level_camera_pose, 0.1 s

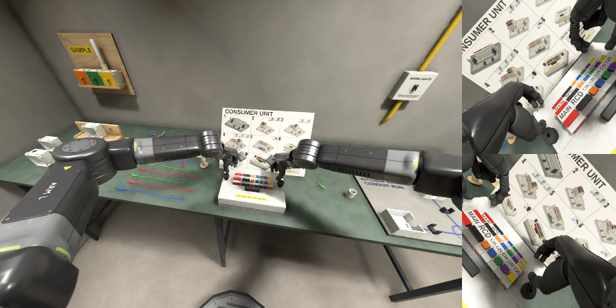R 193 487 441, 0 100 -1, -15 1 99, 31, tips 19 28 123, 24 74 125, 6 74 125, -10 40 66, -22 40 59. L -4 486 475, 0 100 0, -46 0 -89, 31, tips 11 -28 122, 24 -74 125, 6 -74 125, -10 -40 66, -21 -39 59. Base. Head 10 39. Camera 574, 0 65 76, 100 0 0
R548622360500600499485501599031t500500500i500500500m500500500r500500500l500500500 L499621369500600500454500411031t500500500i500500500m500500500r500500500l500500500 B500500500 E500500

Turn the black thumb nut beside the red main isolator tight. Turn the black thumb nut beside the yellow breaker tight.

R552622358501600499485501599035t493496500 L501621365500600500454500411034t507503501m500501500r500501499 B500500499
